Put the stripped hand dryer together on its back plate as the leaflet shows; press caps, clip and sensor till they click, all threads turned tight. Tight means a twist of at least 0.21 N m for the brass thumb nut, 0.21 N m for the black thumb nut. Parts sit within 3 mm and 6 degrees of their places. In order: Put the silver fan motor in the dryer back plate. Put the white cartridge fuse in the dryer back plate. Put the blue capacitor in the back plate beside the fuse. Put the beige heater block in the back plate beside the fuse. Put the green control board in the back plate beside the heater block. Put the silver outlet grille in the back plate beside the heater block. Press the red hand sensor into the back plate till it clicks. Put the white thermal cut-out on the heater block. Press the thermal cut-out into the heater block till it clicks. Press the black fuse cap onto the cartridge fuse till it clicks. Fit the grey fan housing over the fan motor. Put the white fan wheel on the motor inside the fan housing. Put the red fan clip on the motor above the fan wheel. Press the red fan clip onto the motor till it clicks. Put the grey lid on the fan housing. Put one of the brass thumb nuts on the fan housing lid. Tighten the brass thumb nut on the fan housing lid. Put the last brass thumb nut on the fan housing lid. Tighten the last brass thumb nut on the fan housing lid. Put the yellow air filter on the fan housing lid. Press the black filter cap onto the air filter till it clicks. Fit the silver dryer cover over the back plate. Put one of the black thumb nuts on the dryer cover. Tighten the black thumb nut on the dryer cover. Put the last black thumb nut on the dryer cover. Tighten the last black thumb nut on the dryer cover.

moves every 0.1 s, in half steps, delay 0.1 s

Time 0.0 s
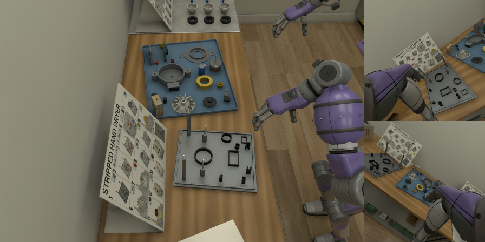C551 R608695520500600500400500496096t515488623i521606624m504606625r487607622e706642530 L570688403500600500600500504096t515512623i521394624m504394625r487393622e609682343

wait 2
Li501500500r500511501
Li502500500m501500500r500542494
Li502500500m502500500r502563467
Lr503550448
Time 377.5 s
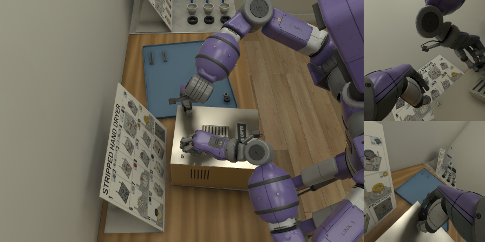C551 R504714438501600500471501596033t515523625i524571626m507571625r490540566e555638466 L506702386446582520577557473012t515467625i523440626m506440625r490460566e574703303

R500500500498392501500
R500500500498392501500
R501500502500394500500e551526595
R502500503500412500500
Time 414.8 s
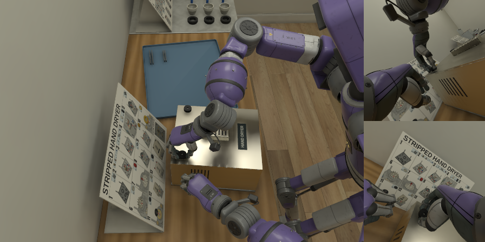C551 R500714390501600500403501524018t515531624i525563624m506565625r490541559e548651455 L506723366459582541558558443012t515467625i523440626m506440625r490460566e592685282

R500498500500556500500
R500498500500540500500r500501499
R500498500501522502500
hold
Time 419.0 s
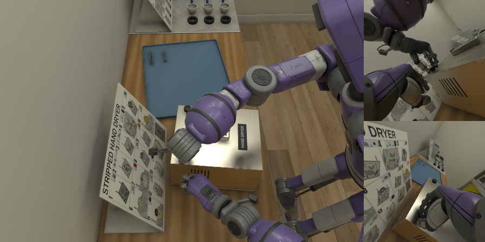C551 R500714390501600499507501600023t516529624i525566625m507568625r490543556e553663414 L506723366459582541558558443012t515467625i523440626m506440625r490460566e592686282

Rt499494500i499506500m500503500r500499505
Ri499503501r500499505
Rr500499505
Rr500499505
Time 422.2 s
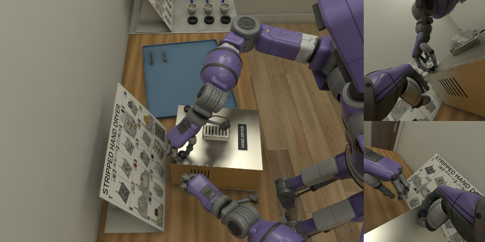C551 R500714390501600501408501460018t515531624i524563625m505564624r490541559e550658470 L506723366459582541558558443012t515467625i523440626m506440625r490460566e592685282

R498500501500552500500r500501498
R498500501500534500500
R500500500500516500500
hold
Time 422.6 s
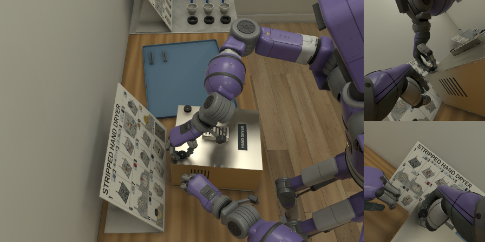C551 R500714390501600500400501495018t514531624i524562625m505565624r490542556e549657463 L506723366459582541558558443012t515467625i523440626m506440625r490460566e592685282

hold
hold
R499500503502512499500
R499500503502528499500e497490476
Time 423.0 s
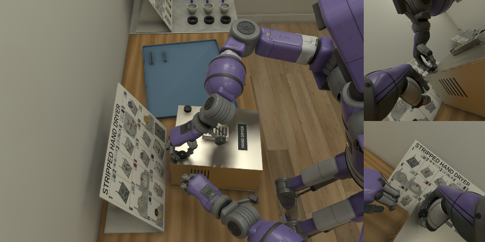C551 R500714390501600500400501497018t514531624i524562624m505565624r490542556e549657462 L506723366459582541558558443012t515467625i523440626m506440625r490460566e592685282

R498500501500546500500
R500500500500558500500
R501500502500564500500
R501500502502564499500t508533485m500482492r500501500
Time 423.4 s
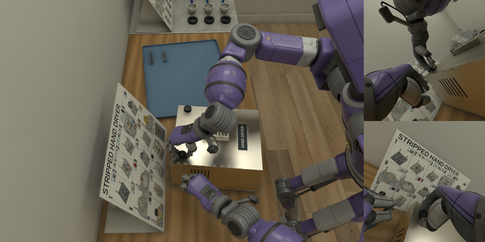C551 R500714389501600500405501530017t511531624i524562624m506566625r490542556e548656455 L506723366459582541558558443012t515467625i523440626m506440625r490460566e592686282

R501500502502554499500e497502447
R501500502500540500500
R501498502500522500500t513532486i496486495
hold
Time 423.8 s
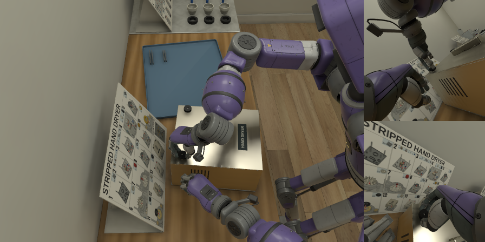C551 R499714389501600500420501561016t509532623i525561624m506566625r490543556e547657445 L506723366459582541558558443012t515467625i523440626m506440625r490460566e592686282

hold
R502500503500508500500t514533485
R502500503500516500500
R501500502499526498500
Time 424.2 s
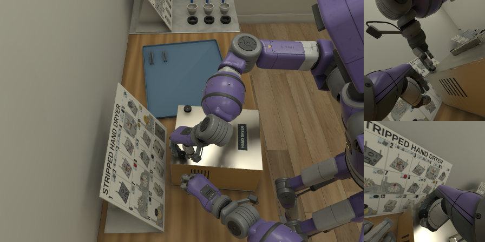C551 R499714389500600500423500564017t510532623i525561625m506566625r490543556e547657444 L506723366459582541558558443012t515467625i523440626m506440625r490460566e592686282

R501500502501532497500t515533485
R501500502501536497500
R503500501500536500500
R504500502500530500500e502500470
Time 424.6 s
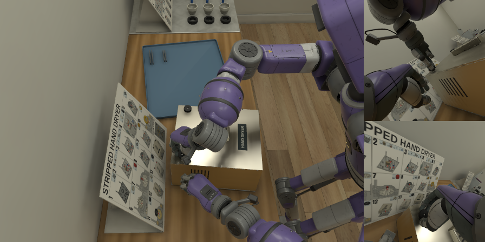C551 R499714389501600500439501579017t511532623i525561625m507566625r490543556e547659438 L506723366459582541558558443012t515467625i523440626m506440625r490460566e592686282

R504500502499522498500
Rt516533485m499481491
R504500502499506498500
hold
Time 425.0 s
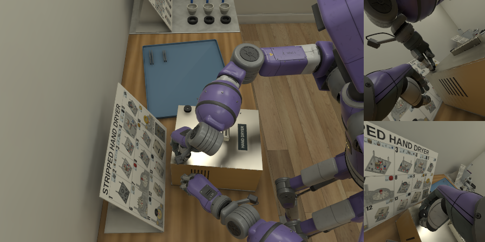C551 R499714389501600499449501586017t511532623i525561625m507566625r490543556e548659434 L506723366459582541558558443012t515467625i523440626m506440625r490460566e592686282

hold
R504500502500508500500
R503500501500514500500t517533485
R503500501501522497500
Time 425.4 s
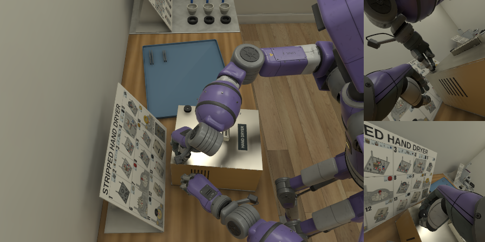C551 R499714389500600499452501588017t512531624i525561625m507566625r490543556e548659434 L506723366459582541558558443012t515467625i523440626m506440625r490460566e592686282

R503500501499526498500
R504500502499526498500
R504500502500520500500
hold
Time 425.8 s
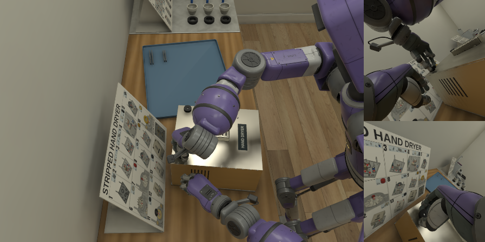C551 R499714389501600499466501594018t513531624i525561625m507566625r490543556e548661429 L505723366459582541558558443012t515467625i523440626m506440625r490460566e592686282

Rt516534484i496485494m498480490
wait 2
Rt510518494i498493498m499489496
Rt499500500i500500501m500499500
Rt500499500i500501500m500501500
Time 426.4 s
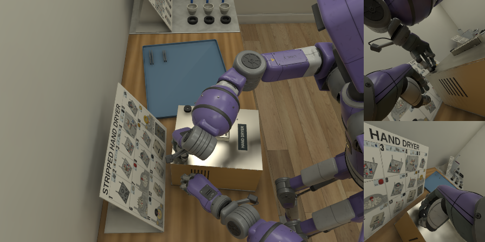C551 R499714389500600500468500595018t513531624i525561625m507566625r490543556e549661428 L506723366459582541558558443012t515467625i523440626m506440625r490460566e592686282

R503500501499502498500t501499500i499502500m500501500
Rt501499500i499502499m500502500
Rt501498499i499502499m500503500
Rt501491500i499508500m500508500r500498504
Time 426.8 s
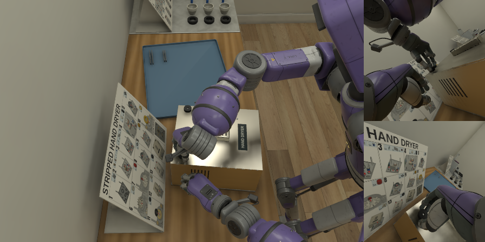C551 R499714390501600499469501595024t513528624i525565625m507568625r490543556e549661428 L506723366459582541558558443012t515467625i523440626m506440625r490460566e592686282

Rt502492500i499509500m499506500r500499505
Rm499503500r500499505
Rt501499500i500502500m499499500r500499505
R500490500t501499500m500499500r500499505
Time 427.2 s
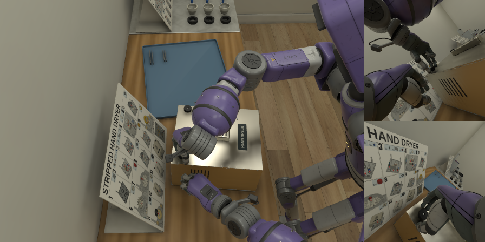C551 R500714390501600499469501595039t514520624i524574625m506574625r490542561e549661428 L506723366459582541558558443012t515467625i523440626m506440625r490460566e592686282

R503468501r500499504
R507452500t500497500i500503500m500503500
R512448500
R516454499t500495500i500505500m500505500e503462505
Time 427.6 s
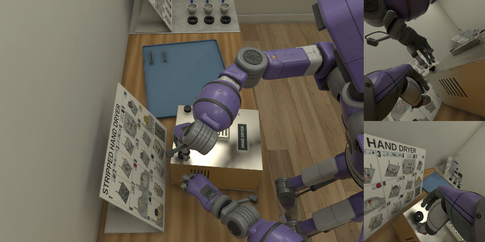C551 R500707390501600499469501595042t515518624i524575625m506575625r490540566e549658428 L506723366459582541558558443012t515467625i523440626m506440625r490460566e592686282

R519458500e506456506 Le500500500
R517462501t500495500i500505500m500505500e506460506
R517466501e505468504
R517470501t500496500i500504500m500505500e506470506
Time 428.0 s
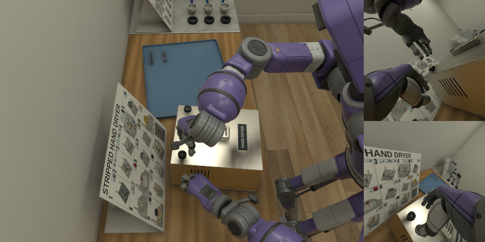C551 R504699390500600499469501595052t515513624i524581625m506580625r490540566e550651430 L506723366459582541558558443012t515467625i523440626m506440625r490460566e592685282

R517474501t500497500e506472506
R513478499e507476503
Re504486500
hold
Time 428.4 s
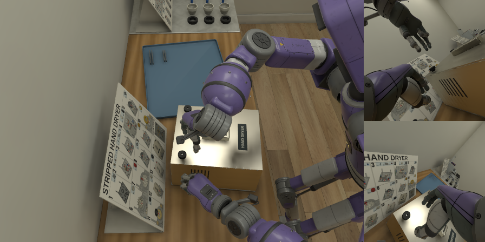C551 R507694390500600499469501595059t515510624i524583625m507584625r490540566e551645431 L506723366459582541558558443012t515467625i523440626m506440625r490460566e592685282

R500500500
hold
L502496496t500503500i500497500m500497500
L504488488
L505480482t500505500i500496500m500496500
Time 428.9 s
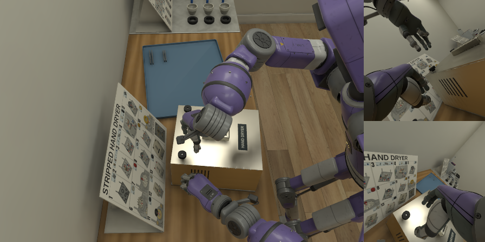C551 R507694390501600499469501595059t515510624i524583625m507584625r490540566e551644431 L506723366459582541558558443013t515467625i523439626m506439625r490460566e592685281

L507478481i500497500m500497500
L505480482t500504500i500496500m500496500
L505480482t500504500i500496500m500496500
L505480482t500504500i500496500m500496500
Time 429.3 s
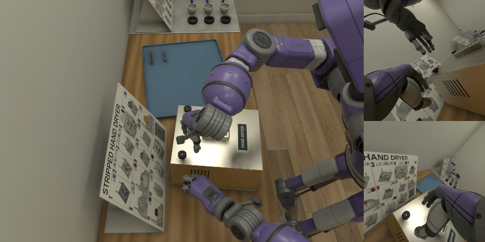C551 R507694390501600499469501595059t515510624i524583625m507584625r490540566e551644431 L507719362459582541558558443023t515472625i523435626m506434625r490460566e594680279

L507480481t500504500i500496500m500496500
L507480481t500503500i500497500m500497500e512472490
L507480481t500505500i500495500m500496500e515474490
L507480481
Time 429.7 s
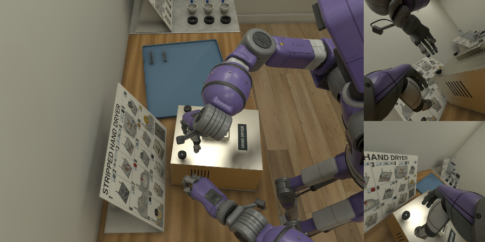C551 R507694390501600499469501595059t515510624i524583625m507584625r490540566e551644431 L508715358459582541558558443032t515477625i523430626m506429625r490460566e596674277

L506480480t500505500i500495500m500495500
L505484485t500504500
hold
hold
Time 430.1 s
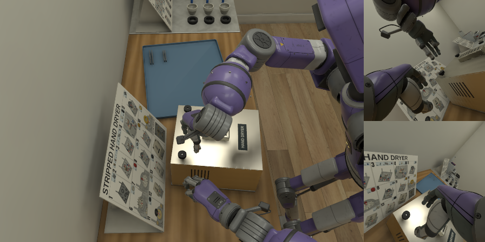C551 R507694390501600499469501595059t515510624i524583625m507584625r490540566e551644431 L509711355459582541558558443043t515482625i524424626m506424625r490460566e600673276

hold
L500500500
hold
hold
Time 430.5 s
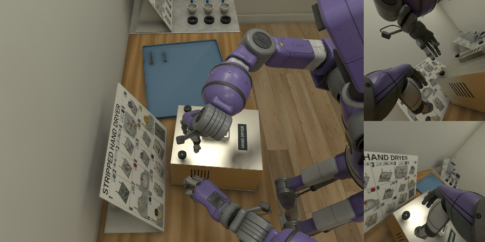C551 R507694390501600499469501595059t515510624i524583625m507584625r490540566e551644431 L509710355459582541558558443045t515483625i524423626m506423625r490460566e600673276

hold
hold
hold
hold
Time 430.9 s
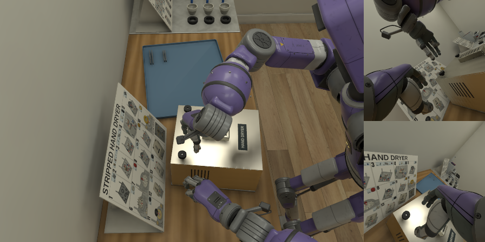C551 R507694390501600499469501595059t515510624i524583625m507584625r490540566e551644431 L510710354459582541558558443045t515483625i524423626m506423625r490460566e600673276

done
